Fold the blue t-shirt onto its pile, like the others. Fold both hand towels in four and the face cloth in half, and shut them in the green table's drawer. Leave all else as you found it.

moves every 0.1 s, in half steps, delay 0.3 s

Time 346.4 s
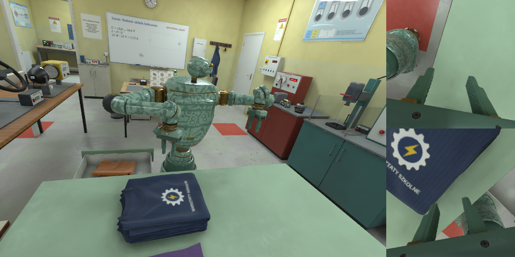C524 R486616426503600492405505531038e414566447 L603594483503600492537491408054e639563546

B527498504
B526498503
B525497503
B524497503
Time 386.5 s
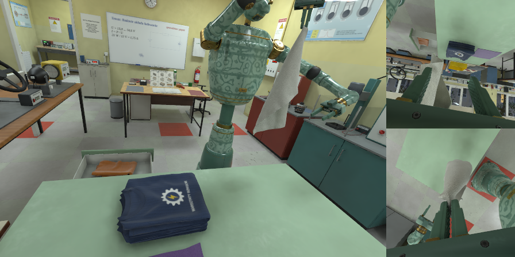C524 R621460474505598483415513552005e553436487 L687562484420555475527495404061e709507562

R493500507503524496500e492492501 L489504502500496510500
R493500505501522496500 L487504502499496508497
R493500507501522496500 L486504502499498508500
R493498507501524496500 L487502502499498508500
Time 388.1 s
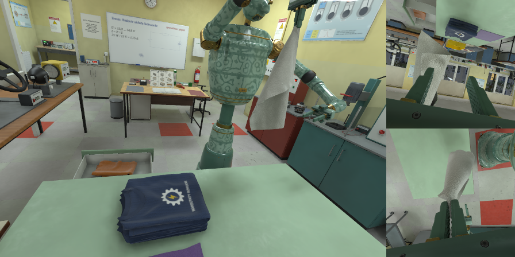C524 R616459479505598483469517593005e548435485 L677565485413533465537500407055e706514567

R493498507501524496500e496494501 L480502501497496508500
R495498507503524496500e493492503 L480502501497496506500
R495500507503524496500 L479504503497498506500
R495500505501522496500 L482502501497498506500
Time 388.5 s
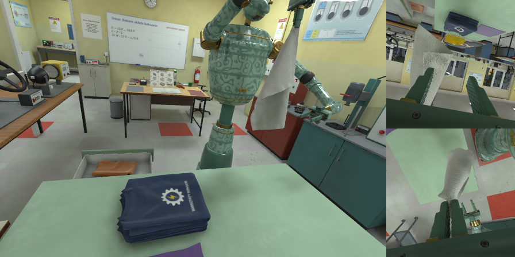C524 R615460480505598483486518597005e547435484 L673566485412528462540500408055e705516568

R495500505501522496500 L480502501497496508500
R495498505501524496500 L480502501497496508500
R495498507501524496500 L478504500497496508500
R496498510503522496500 L478502500497496508500
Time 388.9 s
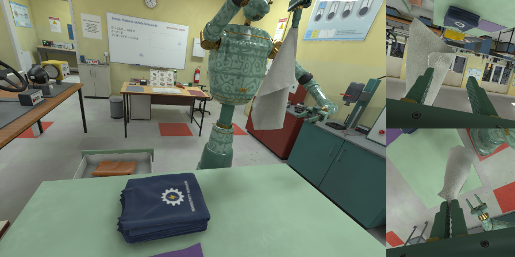C524 R614460481505598483505517598005e546435484 L669566485412523459542500409055e704519570

R497500508503522496500 L475502502497496506500
R495500505501524496500 L478502500497496506500
R495498505501524496500 L478502500497496506500
R495498507501524496500 L476500500497498508500
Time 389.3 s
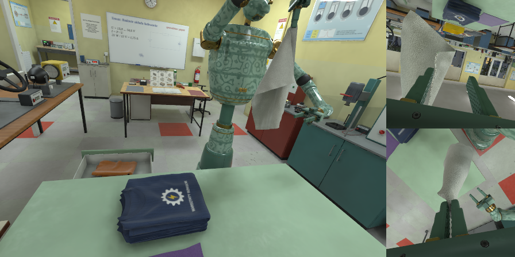C524 R613459483505599484520515597005e546435484 L665567485412518456545500410055e703521571

R497498508501522496500 L476502500497498508500
R497498506501522496500 L476502500497496506500
R497500506502518498500 L480502501497496506500
R497500506500514498500 L486500502
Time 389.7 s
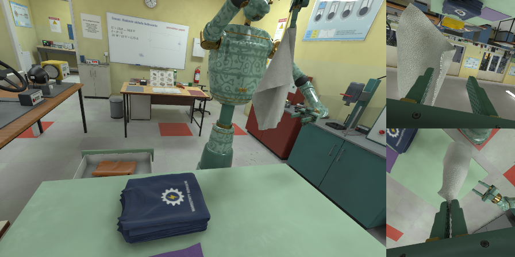C524 R612460484505598483538514592005e546436483 L660568485412512454546500411055e701523573

L492500501
hold
hold
hold
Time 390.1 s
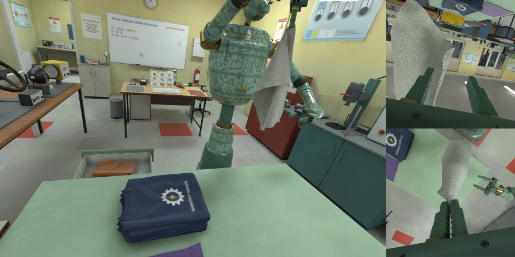C524 R612460485504598483549513586005e546436483 L656568485413509452548500412055e700526574

hold
hold
hold
hold
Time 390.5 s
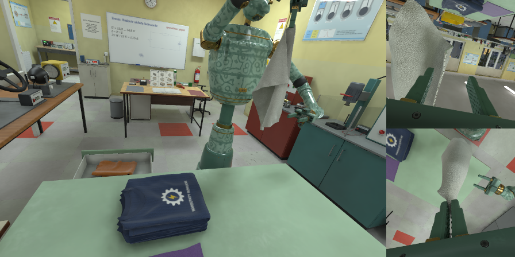C524 R612460485504598483549513586005e546436483 L656568485413509452548500412055e700526574

hold
hold
hold
hold
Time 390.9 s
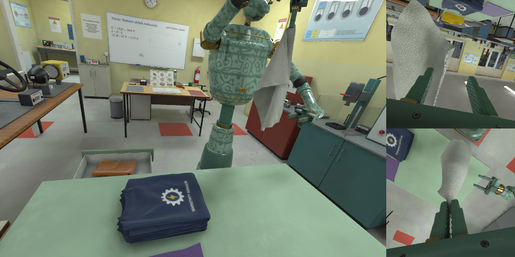C524 R612460485504598483549513586005e546436483 L656568485413509452548500412055e700526574

hold
hold
hold
hold
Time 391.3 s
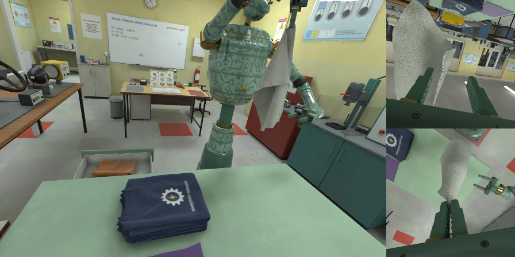C524 R612460485504598483549513586005e546436483 L656568485413509452548500412055e700526574

hold
hold
hold
hold
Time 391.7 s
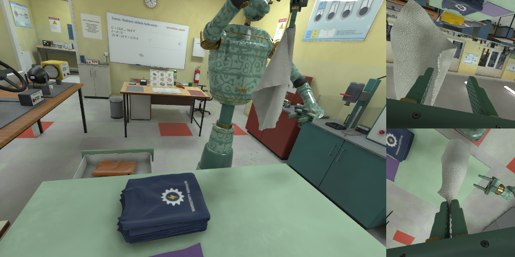C524 R612460485504598483549513586005e546436483 L656568485413509452548500412055e700526574

hold
hold
hold
hold
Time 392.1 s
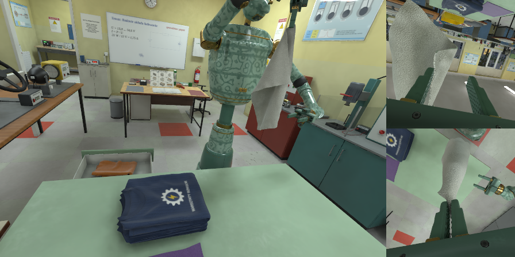C524 R612460485504598483549513586005e546436483 L656568485413509452548500412055e700526574

hold
hold
hold
hold
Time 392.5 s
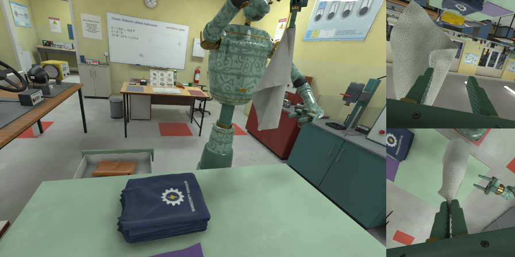C524 R612460485504598483549513586005e546436483 L656568485413509452548500412055e700526574

hold
hold
hold
hold
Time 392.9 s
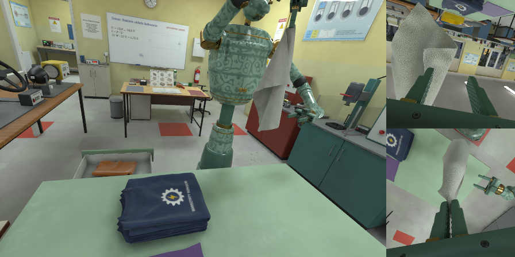C524 R612460485504598483549513586005e546436483 L656568485413509452548500412055e700526574

hold
hold
hold
hold
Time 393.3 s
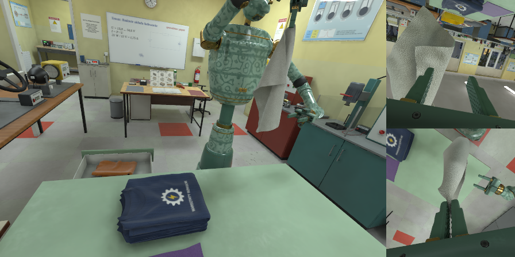C524 R612460485504598483549513586005e546436483 L656568485413509452548500412055e700526574

hold
hold
hold
hold
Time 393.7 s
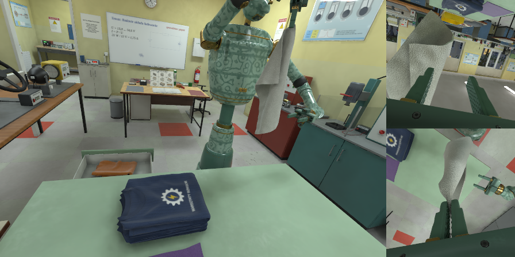C524 R612460485504598483549513586005e546436483 L656568485413509452548500412055e700526574

hold
hold
hold
hold
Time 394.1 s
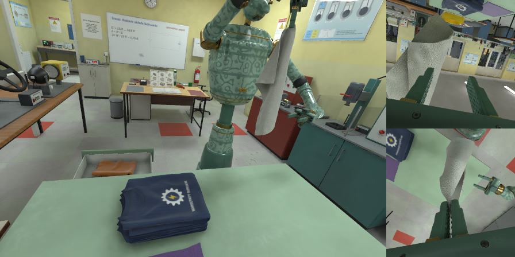C524 R612460485504598483549513586005e546436483 L656568485413509452548500412055e700526574

hold
hold
hold
hold
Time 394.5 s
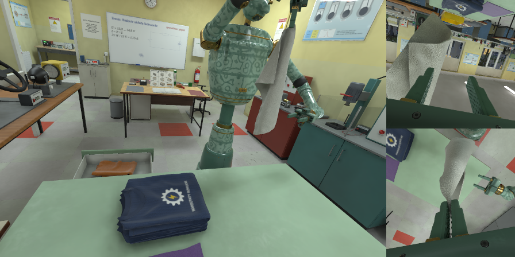C524 R612460485504598483549513586005e546436483 L656568485413509452548500412055e700526574

hold
hold
hold
hold
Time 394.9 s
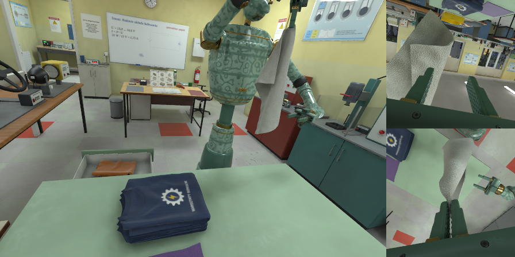C524 R612460485504598483549513586005e546436483 L656568485413509452548500412055e700526574

hold
hold
hold
hold
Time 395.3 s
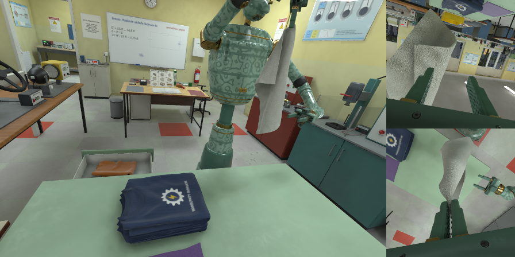C524 R612460485504598483549513586005e546436483 L656568485413509452548500412055e700526574

hold
hold
hold
hold
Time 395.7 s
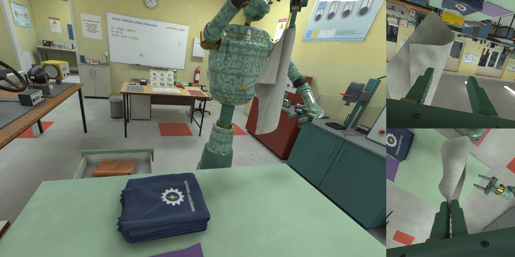C524 R612460485504598483549513586005e546436483 L656568485413509452548500412055e700526574

hold
hold
hold
hold
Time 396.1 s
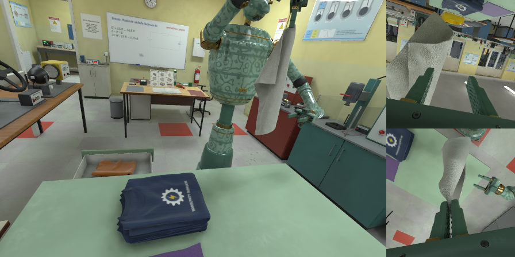C524 R612460485504598483549513586005e546436483 L656568485413509452548500412055e700526574

hold
hold
hold
hold
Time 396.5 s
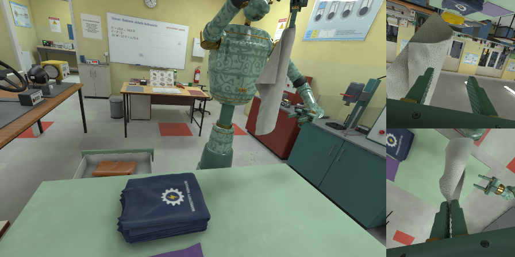C524 R612460485504598483549513586005e546436483 L656568485413509452548500412055e700526574

hold
hold
hold
hold
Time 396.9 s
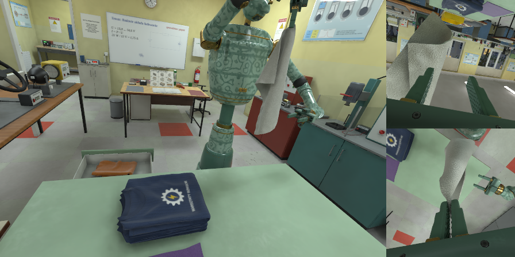C524 R612460485504598483549513586005e546436483 L656568485413509452548500412055e700526574

hold
hold
hold
hold
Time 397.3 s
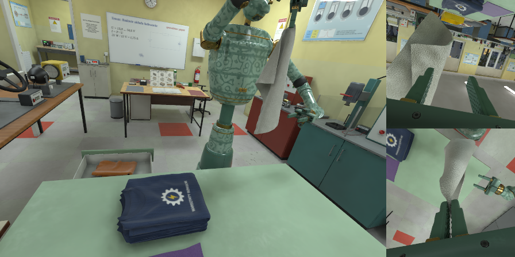C524 R612460485504598483549513586005e546436483 L656568485413509452548500412055e700526574

hold
hold
hold
hold
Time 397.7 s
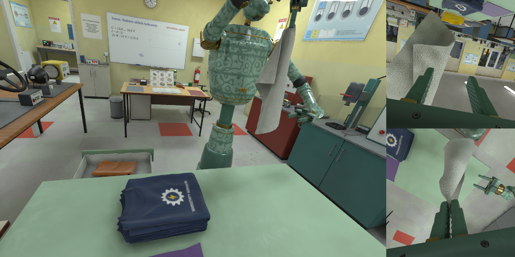C524 R612460485504598483549513586005e546436483 L656568485413509452548500412055e700526574

hold
hold
hold
hold
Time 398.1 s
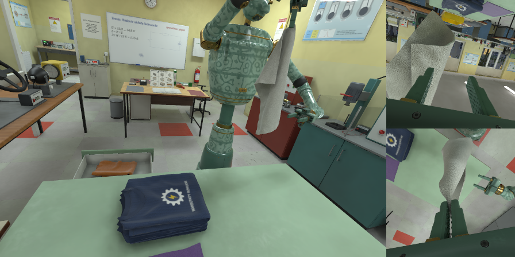C524 R612460485504598483549513586005e546436483 L656568485413509452548500412055e700526574

hold
hold
hold
hold
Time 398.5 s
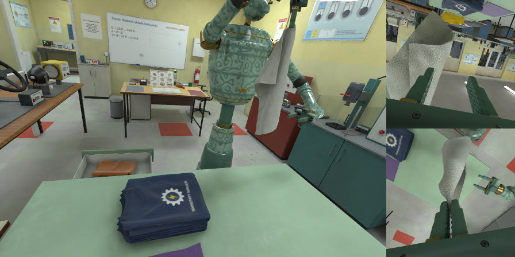C524 R612460485504598483549513586005e546436483 L656568485413509452548500412055e700526574

hold
hold
hold
hold
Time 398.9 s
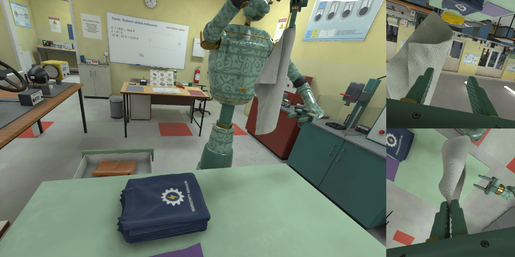C524 R612460485504598483549513586005e546436483 L656568485413509452548500412055e700526574

hold
hold
hold
hold
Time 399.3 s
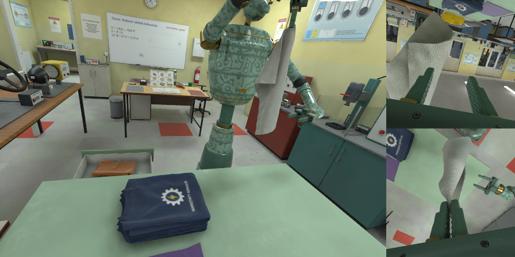C524 R612460485504598483549513586005e546436483 L656568485413509452548500412055e700526574

hold
hold
hold
hold
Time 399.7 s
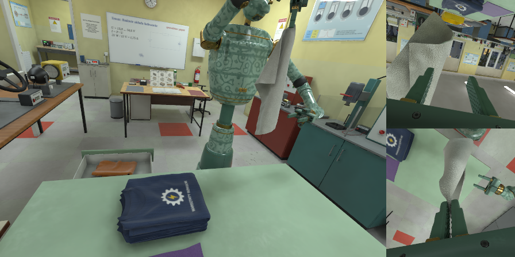C524 R612460485504598483549513586005e546436483 L656568485413509452548500412055e700526574

hold
hold
hold
hold
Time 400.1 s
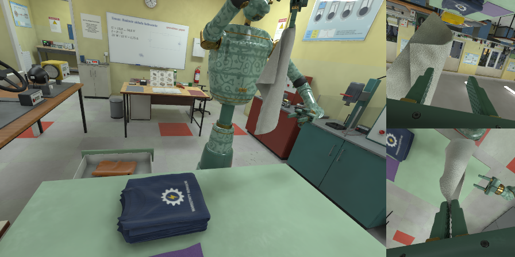C524 R612460485504598483549513586005e546436483 L656568485413509452548500412055e700526574

hold
hold
hold
hold
hold
